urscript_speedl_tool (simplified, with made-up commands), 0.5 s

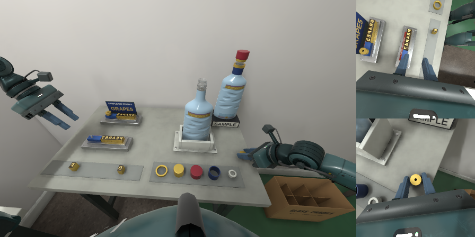R 273 460 312, -32 77 55, 86 -1 51, 33. L -380 303 336, 50 86 -3, -6 1 -100, 36. Base. Camera 1239, 0 65 76, 100 0 0

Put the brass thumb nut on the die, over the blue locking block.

right: speedl(in_tool([0.025, -0.008, -0.028, 0.00, 0.00, 0.00]), a=5)
right: rq_move(218)
left: speedl(in_tool([0.000, 0.000, 0.000, 0.00, 0.00, 0.00]), a=5)
left: rq_move(173)
set_base([0.000, 0.000, 0.000])
